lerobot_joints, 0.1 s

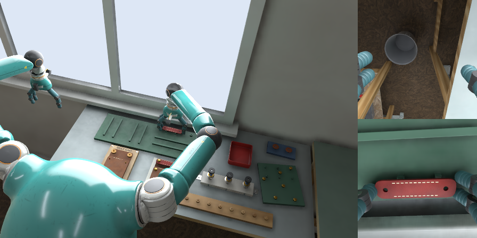R joints 103 47 -69 69 85 -89 -45, 626 -156 30, -1 -1 -100, 0 100 -1, 91, tips 0 -57 145, 12 52 147, -12 51 147. L joints 126 91 -100 93 -74 81 -65, 527 405 130, 0 1 -100, -1 -100 -1, 106, tips 0 62 145, 12 -61 147, -12 -61 147. Torso joints 370. Base. Camera -398 -359 1158, 69 12 -71, 23 -97 7
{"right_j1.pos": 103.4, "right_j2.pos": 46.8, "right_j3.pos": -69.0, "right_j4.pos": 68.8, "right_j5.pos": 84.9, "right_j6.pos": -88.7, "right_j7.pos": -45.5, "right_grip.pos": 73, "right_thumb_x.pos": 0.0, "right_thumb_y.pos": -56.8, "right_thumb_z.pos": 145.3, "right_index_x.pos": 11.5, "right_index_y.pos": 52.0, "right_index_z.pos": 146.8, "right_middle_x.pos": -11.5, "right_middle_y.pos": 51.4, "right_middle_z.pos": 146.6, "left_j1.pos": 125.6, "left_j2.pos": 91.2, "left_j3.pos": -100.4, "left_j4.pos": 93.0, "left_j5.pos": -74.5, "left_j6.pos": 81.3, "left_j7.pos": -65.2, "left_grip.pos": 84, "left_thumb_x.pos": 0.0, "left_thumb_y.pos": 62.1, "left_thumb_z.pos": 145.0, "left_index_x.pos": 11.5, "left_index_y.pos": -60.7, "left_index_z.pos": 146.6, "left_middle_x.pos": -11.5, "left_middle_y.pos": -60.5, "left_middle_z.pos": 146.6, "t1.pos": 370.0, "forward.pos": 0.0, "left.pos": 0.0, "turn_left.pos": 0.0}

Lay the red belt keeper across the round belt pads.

{"right_j1.pos": 104.4, "right_j2.pos": 47.9, "right_j3.pos": -68.2, "right_j4.pos": 70.9, "right_j5.pos": 85.6, "right_j6.pos": -90.3, "right_j7.pos": -44.2, "right_grip.pos": 61, "right_thumb_x.pos": 0.0, "right_thumb_y.pos": -47.4, "right_thumb_z.pos": 146.6, "right_index_x.pos": 11.5, "right_index_y.pos": 44.9, "right_index_z.pos": 147.1, "right_middle_x.pos": -11.5, "right_middle_y.pos": 43.1, "right_middle_z.pos": 146.7, "left_j1.pos": 125.6, "left_j2.pos": 91.3, "left_j3.pos": -100.4, "left_j4.pos": 93.0, "left_j5.pos": -74.5, "left_j6.pos": 81.3, "left_j7.pos": -65.2, "left_grip.pos": 84, "left_thumb_x.pos": 0.0, "left_thumb_y.pos": 62.0, "left_thumb_z.pos": 145.1, "left_index_x.pos": 11.5, "left_index_y.pos": -61.0, "left_index_z.pos": 146.5, "left_middle_x.pos": -11.5, "left_middle_y.pos": -60.9, "left_middle_z.pos": 146.5, "t1.pos": 370.0, "forward.pos": 0.0, "left.pos": 0.0, "turn_left.pos": 0.0}
